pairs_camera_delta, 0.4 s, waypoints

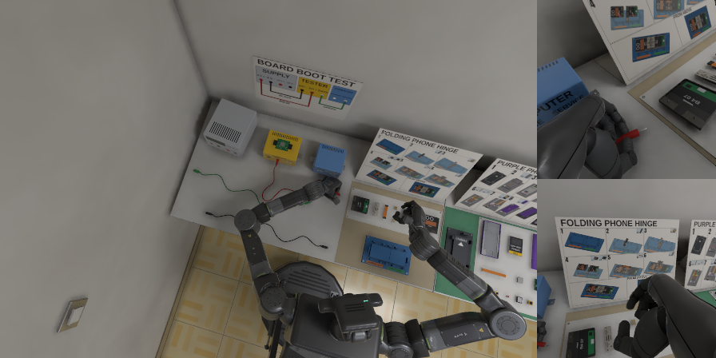R 517 122 1209, -35 -12 93, 72 -67 19, 9, tips 18 30 106, 18 64 108, 6 43 74, -10 40 66, -21 39 60. L 324 68 1453, 34 47 82, -58 79 -21, 0, tips 18 -36 106, 19 -55 108, 6 -44 67, -9 -40 59, -21 -40 54. Base. Camera 1416, 0 -26 -97

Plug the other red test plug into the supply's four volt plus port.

R: position x=+0 y=+0 z=+0 grip=+1 thumb thumb_x=+0 thumb_y=+0 thumb_z=+0 index index_x=+0 index_y=+0 index_z=+0 middle middle_x=+0 middle_y=+0 middle_z=+0 ring ring_x=+0 ring_y=+1 ring_z=+0 little little_x=+0 little_y=+0 little_z=+0 | L: position x=-3 y=-5 z=-15 rotation rx=-0.1 ry=-0.2 rz=-0.5 grip=+1 thumb thumb_x=+1 thumb_y=-9 thumb_z=-5 index index_x=+2 index_y=+10 index_z=-6 middle middle_x=+0 middle_y=+0 middle_z=-3 ring ring_x=-1 ring_y=-1 ring_z=-2 little little_x=+0 little_y=-1 little_z=-2 | base forward=+0 left=+0 turn_left=+0.0
